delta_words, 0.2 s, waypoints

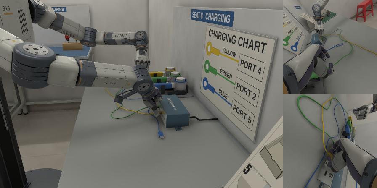R 63 415 808, 51 86 2, -17 8 98, 4, tips 20 33 107, 18 59 107, 6 45 63, -10 43 56, -22 42 51. L -24 357 1149, -14 98 -16, -15 14 98, 9, tips 17 -30 106, 17 -65 108, 6 -44 74, -10 -40 66, -21 -39 59. Base. Camera 435, 0 38 93, 100 1 0

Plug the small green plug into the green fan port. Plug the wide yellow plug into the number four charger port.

R right 2 down 1 near 1 tipaway 0 close 4t498513493i503487493m500499500r500499500l500500500 L right 1 down 1 tipaway 0 open 1t500500500i500500500m500500500r500500500l500500500 B500500500
